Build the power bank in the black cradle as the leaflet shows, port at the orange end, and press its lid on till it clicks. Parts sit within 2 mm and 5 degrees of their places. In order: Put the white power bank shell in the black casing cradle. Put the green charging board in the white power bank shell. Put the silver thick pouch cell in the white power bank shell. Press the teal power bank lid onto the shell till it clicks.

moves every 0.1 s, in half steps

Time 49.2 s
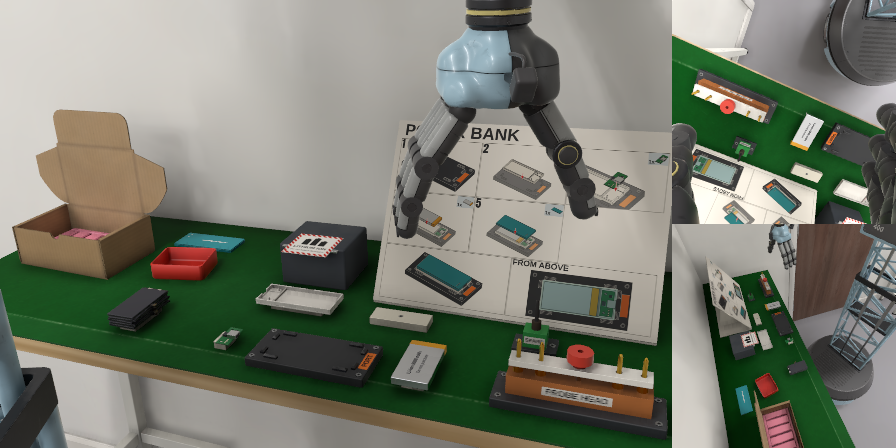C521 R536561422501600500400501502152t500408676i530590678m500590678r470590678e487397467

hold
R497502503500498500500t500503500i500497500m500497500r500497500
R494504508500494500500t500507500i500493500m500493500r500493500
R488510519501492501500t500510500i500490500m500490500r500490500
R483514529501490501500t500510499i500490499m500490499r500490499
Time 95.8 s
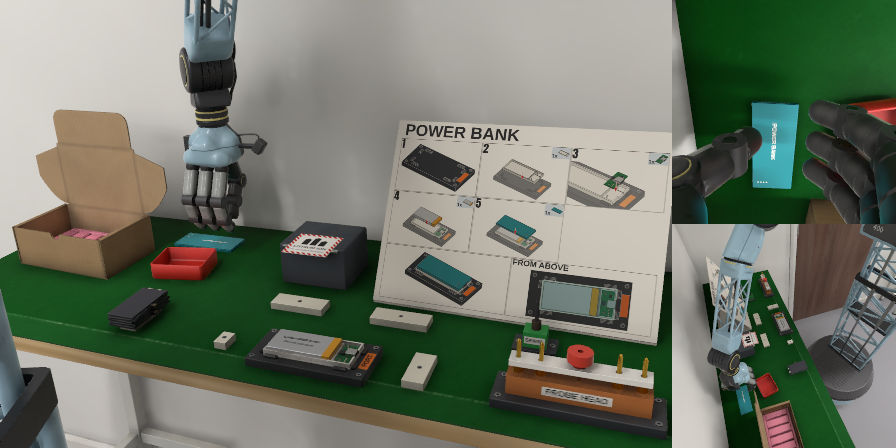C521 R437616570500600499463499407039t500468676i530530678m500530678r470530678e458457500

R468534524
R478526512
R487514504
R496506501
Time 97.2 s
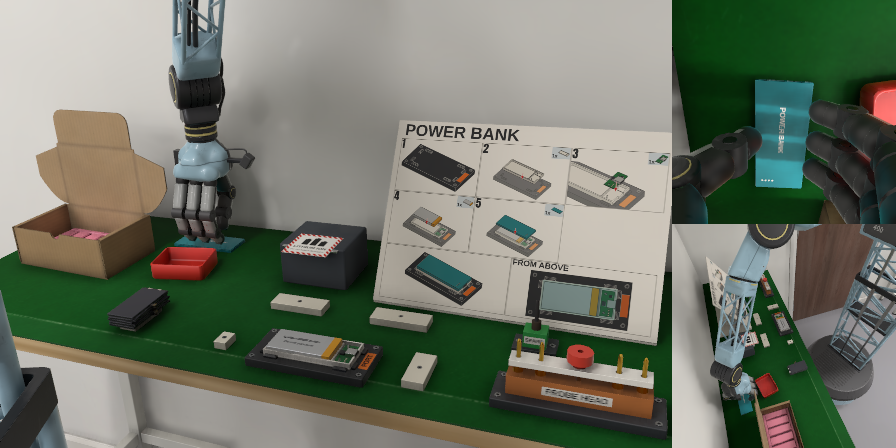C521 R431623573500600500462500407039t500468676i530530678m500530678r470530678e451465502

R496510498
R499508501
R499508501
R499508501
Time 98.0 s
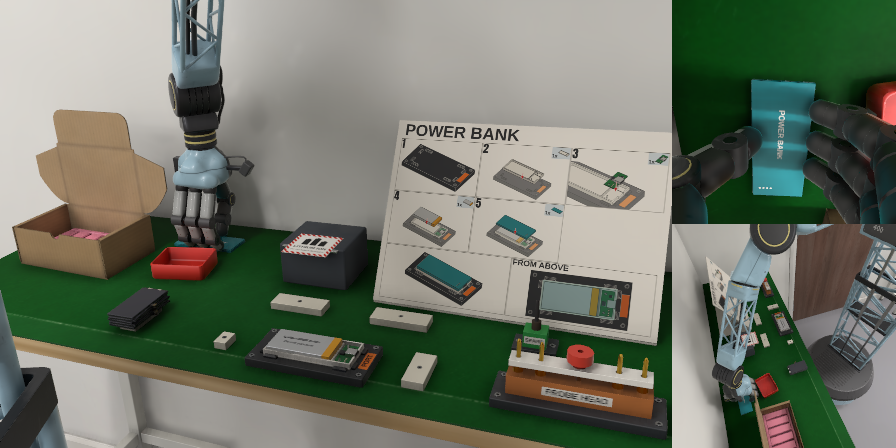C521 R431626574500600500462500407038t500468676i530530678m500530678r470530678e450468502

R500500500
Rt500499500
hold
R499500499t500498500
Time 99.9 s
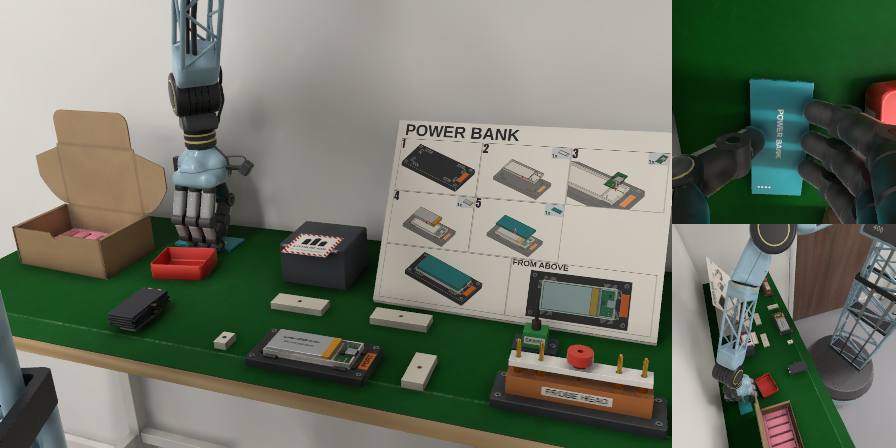C521 R431626573500600500462500407031t500471676i530525678m500525678r470525678e450468502

R512476495
R525452491
R536438481
R541436447
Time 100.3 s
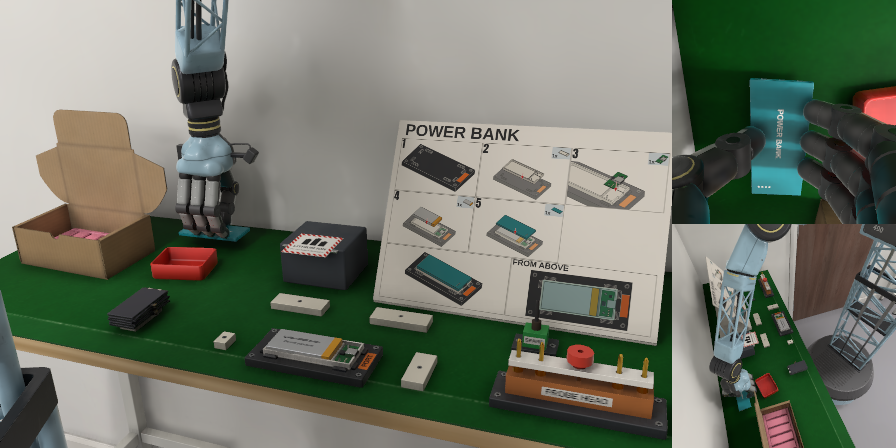C521 R435618572500600500462500407031t500471676i530525678m500525678r470525678e455459501

R540448410500504500500
R527466390499516501500
R516482386499530501500
R508494389499546501500
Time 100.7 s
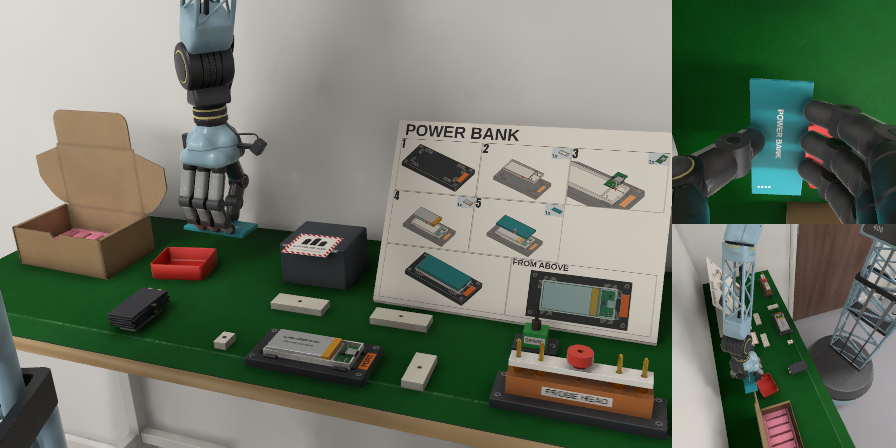C521 R441611552500600501453501412031t500471676i530525678m500525678r470525678e461440499

R506498393497558500500
R504500394497570500500
R503500395497578500500
R506500396499586501500
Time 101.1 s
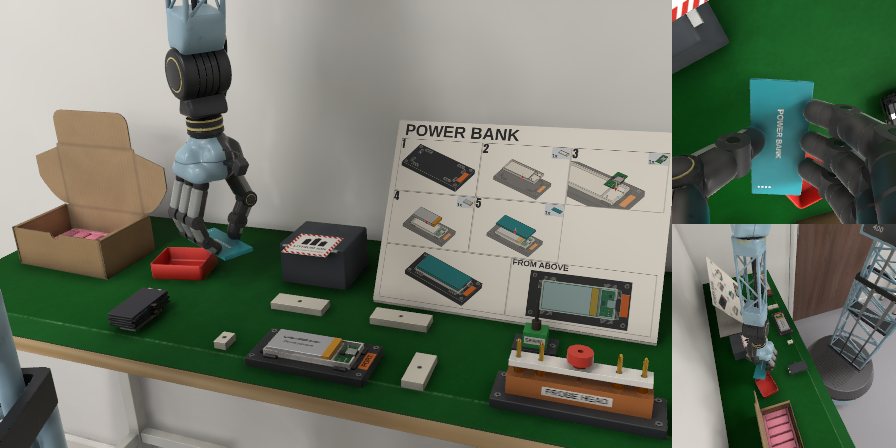C521 R442610531500600501418501443031t500471676i530525678m500525678r470525678e449428504

R510500394499592501500
R520500393497598500500
R527500395497602500500
R537500400497606500500
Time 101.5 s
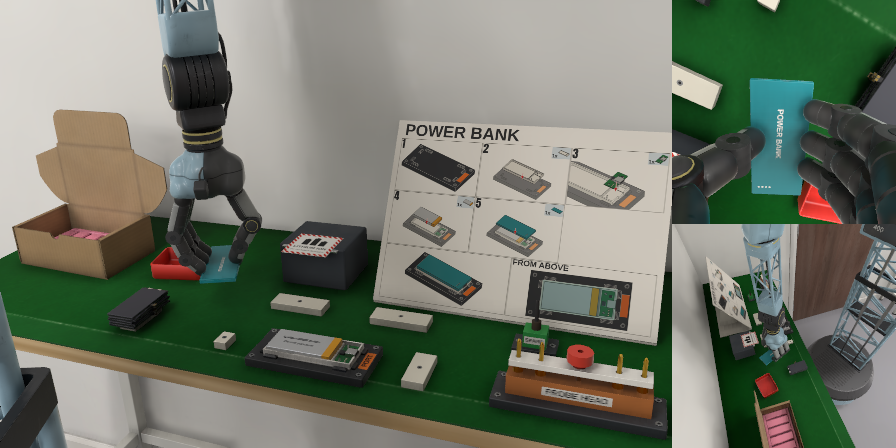C521 R446610509500600501400500507031t500471676i530525678m500525678r470525678e439425507

R545502403497606500500
R556502410497606500500
R561502413499604501500
R570502419500600500500
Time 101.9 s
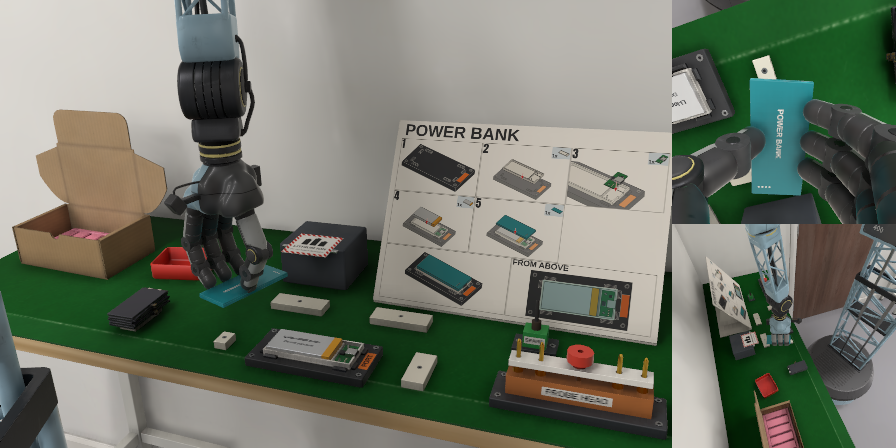C521 R456610491500600500432500574031t500471676i530525678m500525678r470525678e453426501

R575504425500598500500
R575506430500592500500
R570506437500586500500
R563508444500576500500
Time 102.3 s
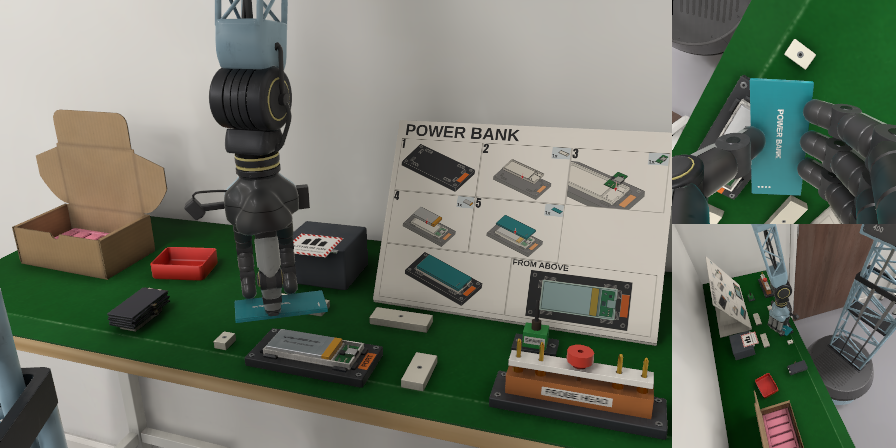C521 R471612476501600500492500600031t500471676i530525678m500525678r470525678e474427489

R555510451500568500500
R545516460501556501500
R534520469501544501500
R519524483500526500500
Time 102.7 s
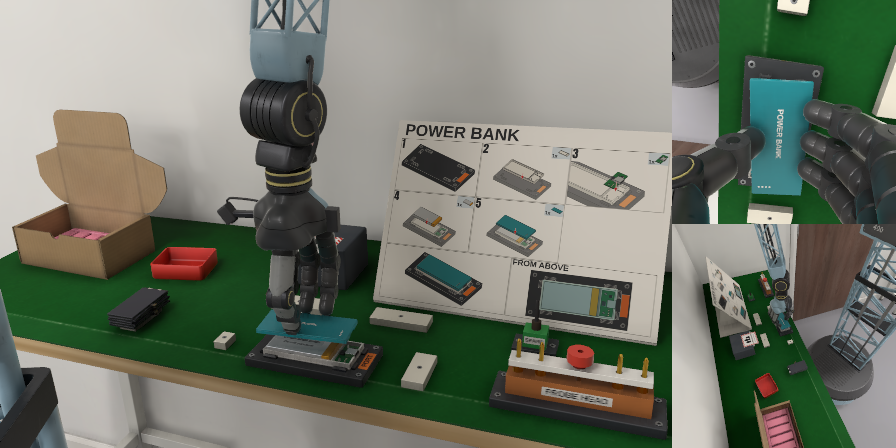C521 R481615468500600500533500594031t500471676i530525678m500525678r470525678e489430477

R507522493
R500514500
hold
hold
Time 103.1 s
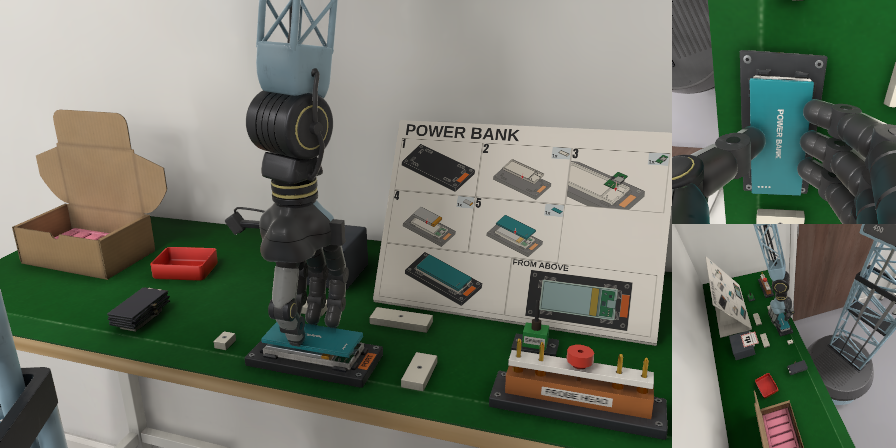C521 R482618467500600500537500593031t500471676i530525678m500525678r470525678e490433476

R500500500500500500500
hold
hold
R500502500
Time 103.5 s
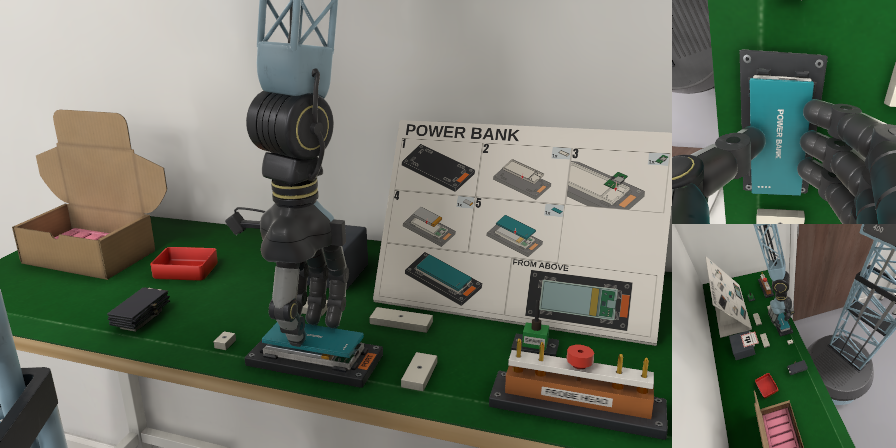C521 R482618467500600500537500593031t500471676i530525678m500525678r470525678e490433476

R500504500
R500508500
R499508499
R499508499
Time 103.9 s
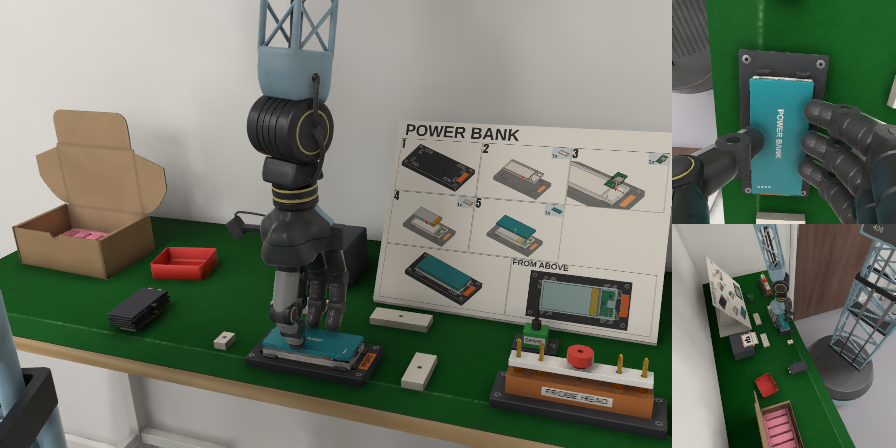C521 R482619467500600500537500593031t500471676i530525678m500525678r470525678e490435476

R500508500
R500508500
R500506500
R500500500
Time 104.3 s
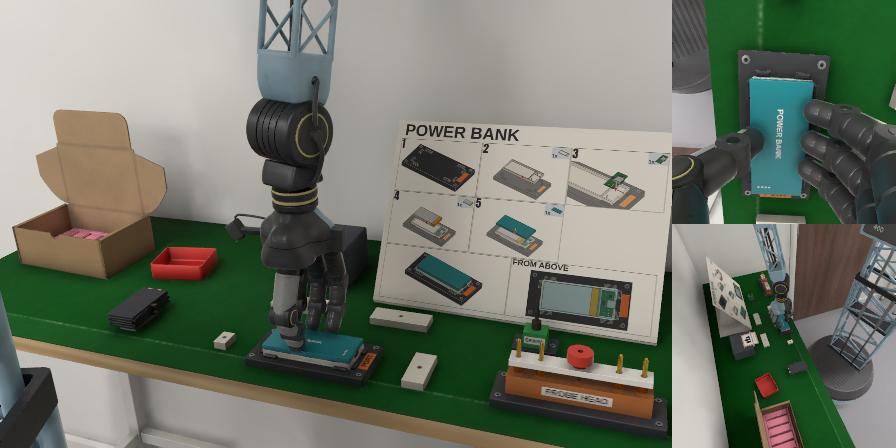C521 R482620467500600500537500593031t500471676i530525678m500525678r470525678e490435477

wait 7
R500502500
hold
hold
R500504500
R500506500
R500510500
R500512500
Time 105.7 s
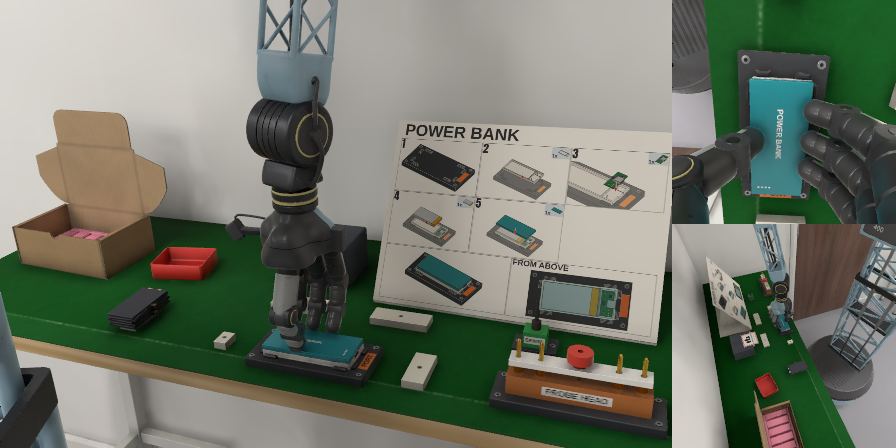C521 R482620467500600500537500593031t500471676i530525678m500525678r470525678e490436477

R500514500
R500514500
hold
hold
R500510500t500516495i500492498m500492498r500493498
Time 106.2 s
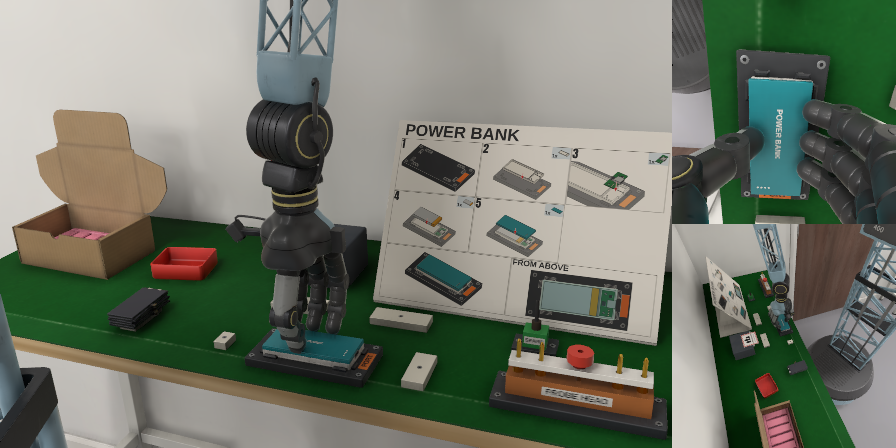C521 R482620467500600500537500593031t500470676i530525678m500524678r470524678e490436477

R500504500t500520493i500490497m500490497r500491497
R500502500t500515495i500494498m500494498r500494498
R500500500t500506499i500500499m500500499r500500499
R500498500t500499500i500505500m500505500r500505500
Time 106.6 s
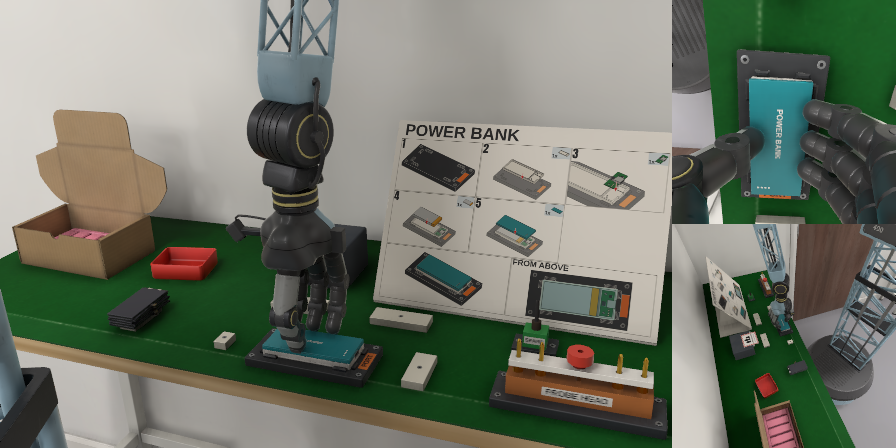C521 R482620467500600500537500593031t500471676i530525678m500525677r470525677e490436476

R500494500t500498500m500505500r500505500
R500486500t500496501i500505501m500505501r500505501
R499474499i500502501m500502501
R499456499t500495500i500505500m500504500r500504500
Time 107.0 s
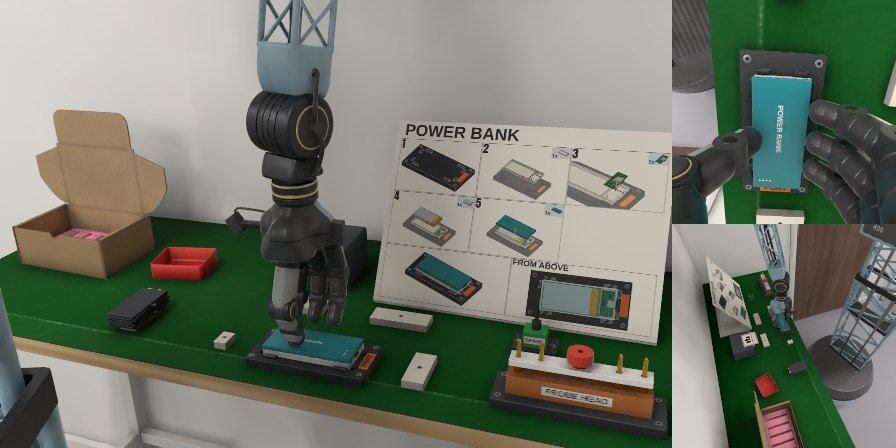C521 R482617467500600500537500593039t500468676i530530678m500530678r470530678e490433476

R496436496t500493500i500507500m500507500r500507500
R491416490t500490500i500510500m500510500r500510500
R480406478t500489500i500511500m500511500r500511500
R468406464t500488500i500512500m500512500r500512500
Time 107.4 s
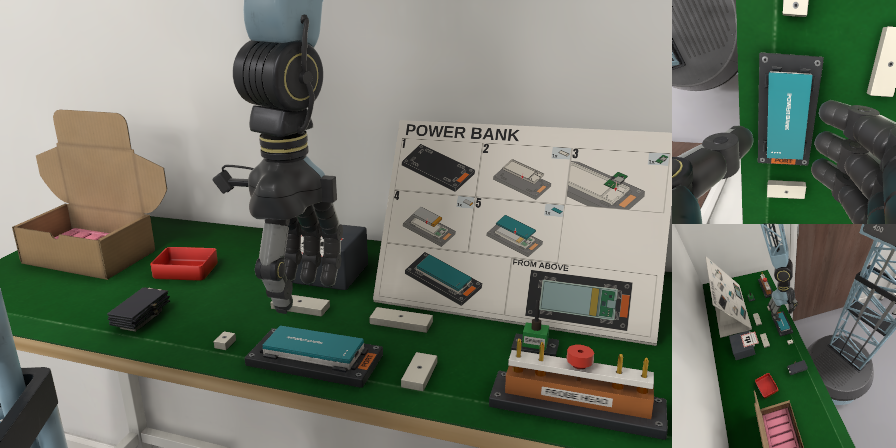C521 R479600464500600500537500593059t500458676i530541678m500541678r470541678e488418474

R460416452t500490500m500509500r500509500
R457434450
R457448452
R463462458
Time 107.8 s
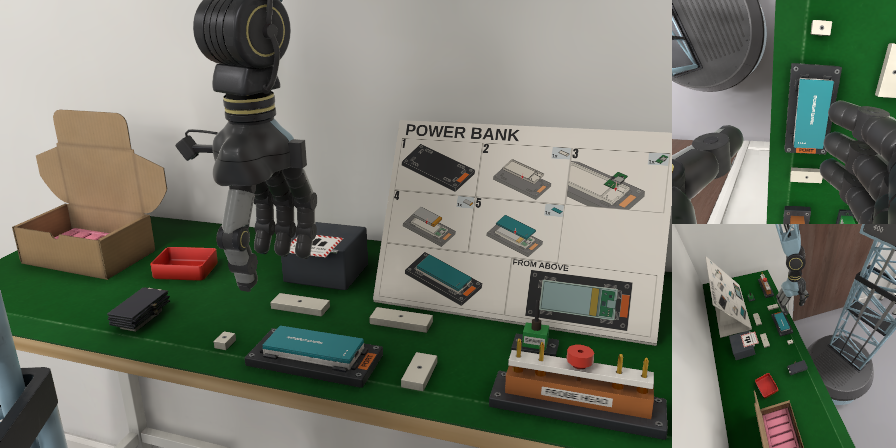C521 R471586455500600500537500593074t500450676i530547678m500547678r470548678e486404471

R471472467
R479482476
R487488485
hold
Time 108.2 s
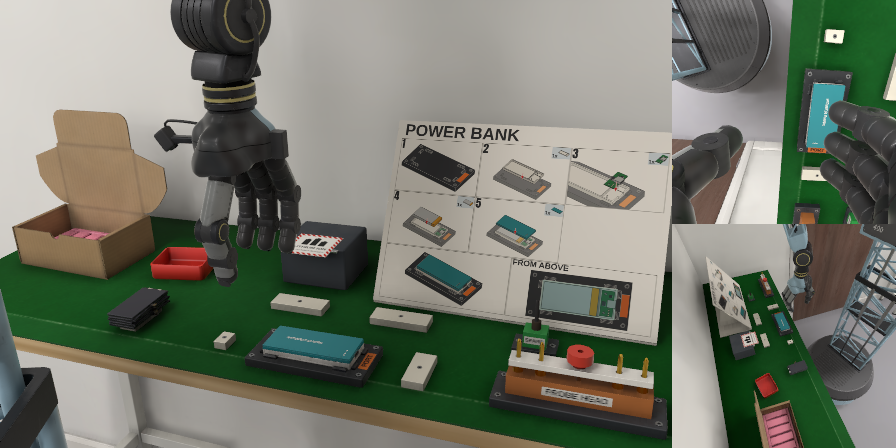C521 R467583450500600500537500593074t500450676i530547678m500548678r470548678e486401470

R499498499
hold
hold
hold
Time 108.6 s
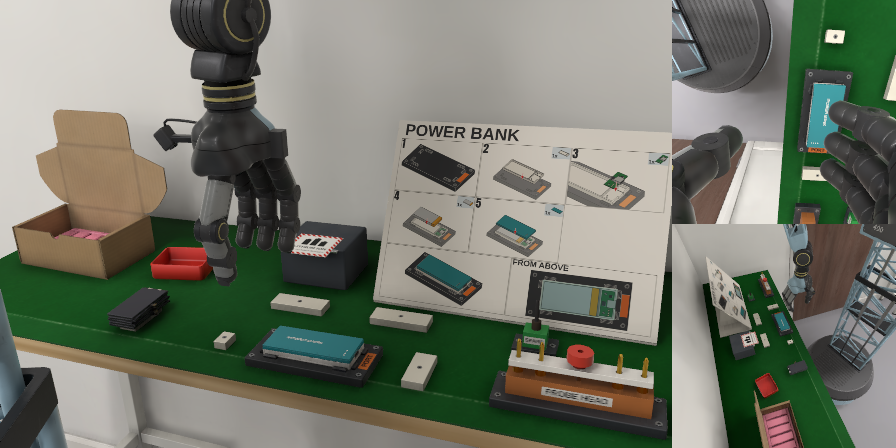C521 R467583450500600500537500593074t500450676i530547678m500548678r470548678e486401470

hold
hold
hold
hold
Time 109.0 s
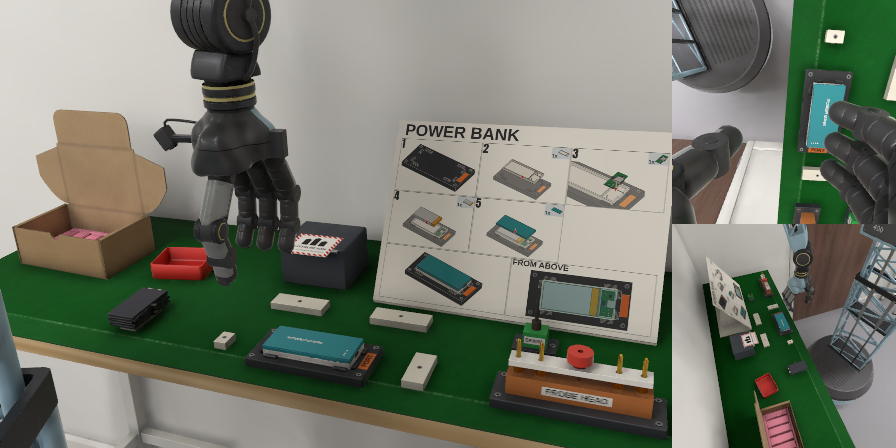C521 R467583450500600500537500593074t500450676i530547678m500548678r470548678e486401470

done
